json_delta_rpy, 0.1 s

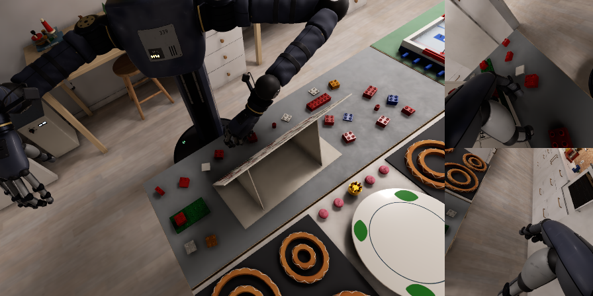R 610 -226 335, 0 0 -100, 97 25 0, 96, tips 15 -12 123, 21 106 124, 4 106 125, -13 107 122, -28 104 102. L 385 225 78, 1 -1 -100, -41 91 -1, 52, tips 15 -13 124, 23 -80 125, 6 -80 125, -10 -41 66, -22 -39 60. Base. Camera 893 267 796, -55 -12 -83, 4 98 -17

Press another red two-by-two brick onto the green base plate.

{"left": {"position": {"x": -11.7, "y": 10.5, "z": -6.0}, "rotation": {"roll": -0.1, "pitch": 0.2, "yaw": -3.5}, "grip": 0.55}}
